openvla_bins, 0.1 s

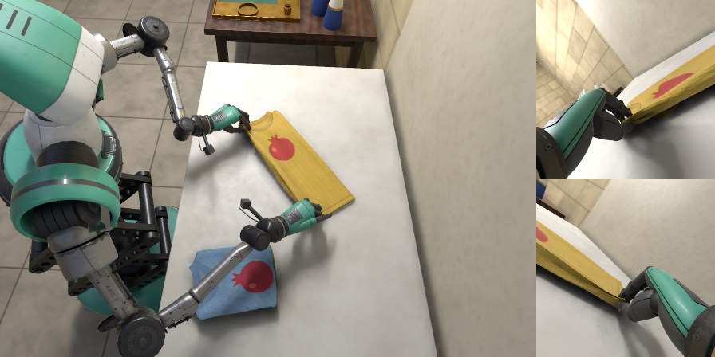R 125 102 1052, 48 18 86, 70 -67 -25, 1, tips 16 36 124, 21 52 126, 5 51 126, -12 46 122, -28 88 110. L -78 -170 1218, 47 18 86, -70 67 24, 0, tips 16 -39 125, 24 -54 126, 5 -54 126, -12 -48 122, -28 -49 109. Camera 974, 2 -53 -85

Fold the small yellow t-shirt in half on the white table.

126 130 128 129 128 128 0 128 128 128 128 128 128 128 128 128 128 128 128 128 128 128 126 130 129 129 129 128 0 128 128 128 128 128 128 128 128 128 128 128 128 128 128 128
